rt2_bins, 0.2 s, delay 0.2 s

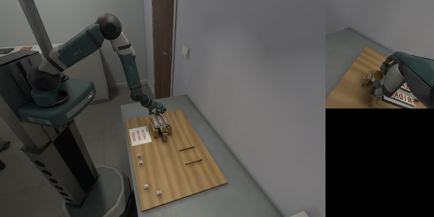R 456 314 101, -6 21 -98, 94 34 1, 22, tips 16 21 107, 17 73 108, 6 43 72. Base. Camera 667 -475 773, -17 77 -61, 98 22 1

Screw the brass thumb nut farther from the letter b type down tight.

0 128 128 127 121 126 137 198 128 128 128 128 128 128 128 128 128 128 128 128
